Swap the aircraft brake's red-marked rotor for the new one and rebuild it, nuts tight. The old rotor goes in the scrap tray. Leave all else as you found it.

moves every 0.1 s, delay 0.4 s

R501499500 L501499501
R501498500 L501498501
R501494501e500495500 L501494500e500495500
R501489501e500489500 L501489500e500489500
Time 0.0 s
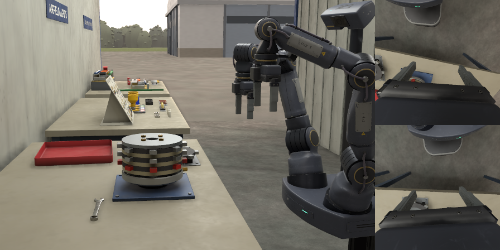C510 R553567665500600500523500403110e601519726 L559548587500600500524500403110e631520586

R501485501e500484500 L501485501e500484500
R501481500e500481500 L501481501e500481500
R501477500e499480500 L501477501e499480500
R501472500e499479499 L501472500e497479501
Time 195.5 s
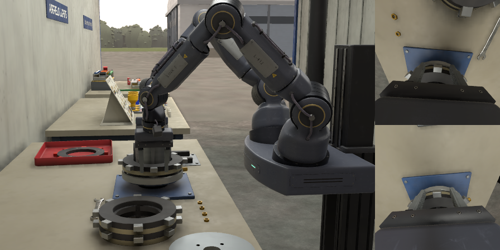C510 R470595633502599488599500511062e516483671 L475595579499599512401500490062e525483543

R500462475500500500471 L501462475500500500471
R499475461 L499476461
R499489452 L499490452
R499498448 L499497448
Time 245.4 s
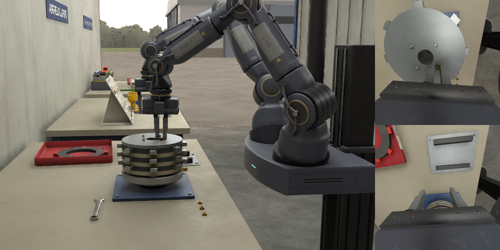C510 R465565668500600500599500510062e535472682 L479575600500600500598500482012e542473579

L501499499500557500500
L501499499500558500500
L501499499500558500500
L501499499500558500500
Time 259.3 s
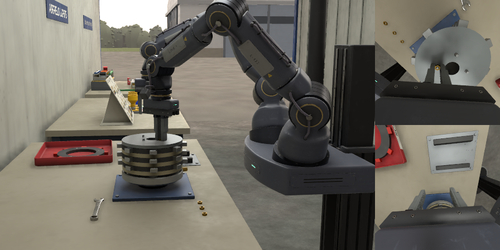C510 R465565668500600500599500510062e535472682 L479576600500600500423500564012e526481548

L502499500500500500510
L502499500500501500508
hold
L502499500500500500500
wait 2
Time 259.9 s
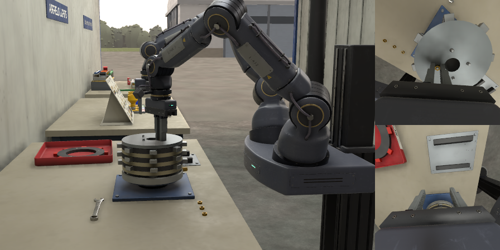C510 R465565668500600500599500510062e535472682 L479576599500600499438500579013e525482547

hold
hold
L501499499
hold
L501494499
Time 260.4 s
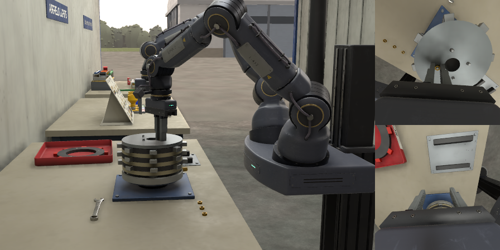C510 R465565668500600500599500510062e535472682 L479576599500600499438500579013e525482547

L501484498
L507482490500493500503
L517488474500480500500
L524495461500471500500
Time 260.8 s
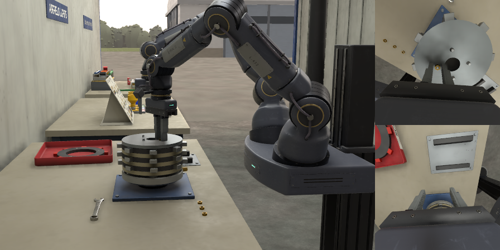C510 R465565668500600500599500510062e535472682 L479575599500600499438501579021e525482547

L528498456500467500500
L529499455500466500500
L529499455500466500500
L528499455500466500500
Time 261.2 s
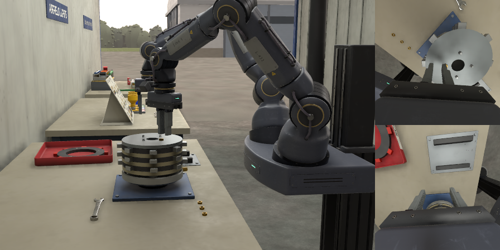C510 R465565668500600500599500510062e535472682 L484570592500600499424500565023e531477543

L528500455500465500500
L527504457500465499500
L527510458500463499500
L524521462500462500500
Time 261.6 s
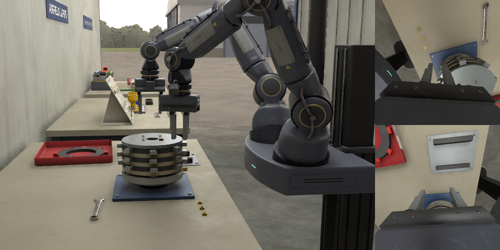C510 R465565668500600500599500510062e535472682 L496569572500600500402500518024e546469534

L520533469499462500500
L514542479499466499500
L507548490500471500500
L503550496500476500500
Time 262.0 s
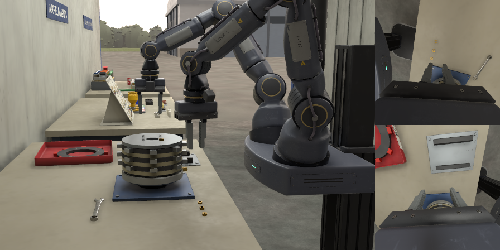C510 R465565668500600500599500510062e535472682 L507573553500600500407500463024e561465528

L502550499500478500500
L501543500500481500500
L501533500500485500500
L501519500499491501500
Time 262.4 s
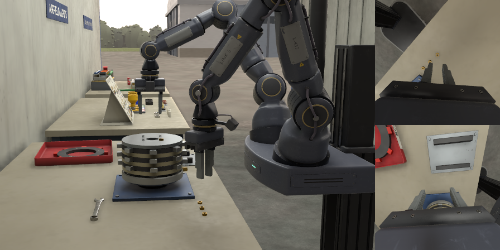C510 R465565668500600500599500510062e535472682 L512592546501600500435500424024e554467528

L501507500
hold
L501499500
hold
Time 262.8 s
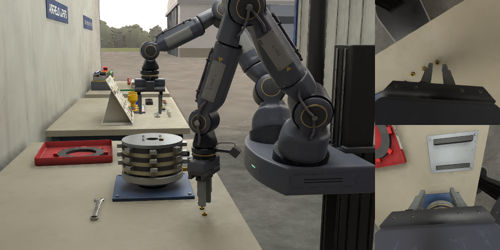C510 R465565668500600500599500510062e535472682 L512610545501600500458501409024e535476534

hold
hold
hold
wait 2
L500506501501499500500
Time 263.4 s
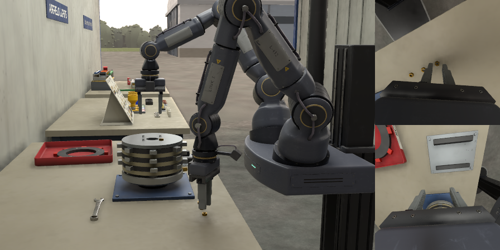C510 R465565668500600500599500510062e535472682 L512611546500600500459500409024e533477536

L500513501
L501514500
L501511500
L501506500
hold
L501499500
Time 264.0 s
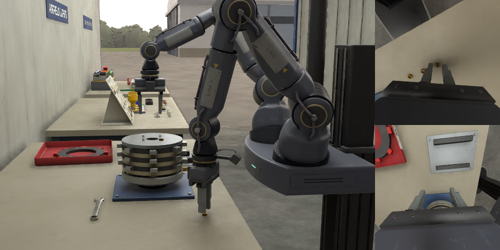C510 R465565668500600500599500510062e535472682 L512615546501600500459501409024e530479536

L501499500500500500485
hold
hold
hold
hold
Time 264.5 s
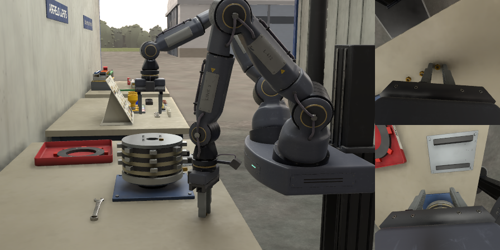C510 R465565668500600500599500510062e535472682 L512617546501600500459501409024e527482538

hold
L501499500500500501495
L501499500500500501504
L501500500500500500500
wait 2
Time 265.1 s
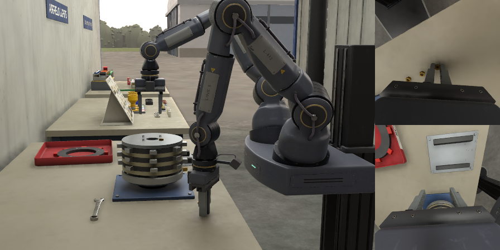C510 R465565668500600500599500510062e535472682 L512617546501600500459501409013e527482537

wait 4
L500500500
L500500501
hold
hold
hold
L501489500500498500500
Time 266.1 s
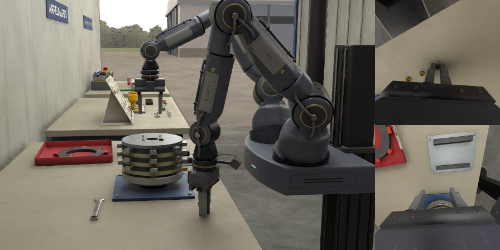C510 R465565668500600500599500510062e535472682 L512617546500600500459501409012e527482538

L501477500500495500500
L501463500500486500500
L501453500500478500500
L501449500500474500500
L500448501500472500500
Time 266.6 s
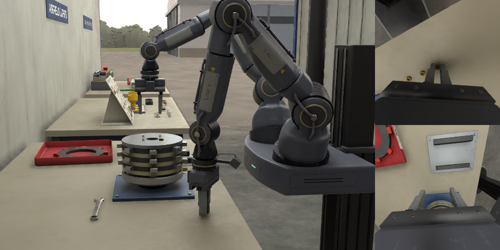C510 R465565668500600500599500510062e535472682 L512615546500600500460501408012e529480537

L497448505500469500500
L493450511500465500500
L485457521500461499500
L478468530500459499500
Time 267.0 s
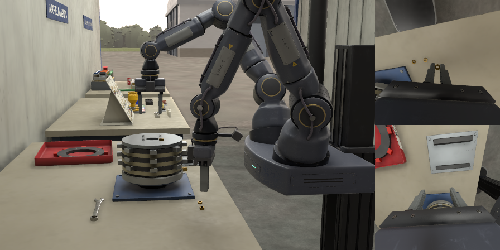C510 R465565668500600500599500510062e535472682 L512596546500600500488500401012e547468535

L472480538500459500500
L470490541500462500500
L470496542500465500500
L470499542500466501500
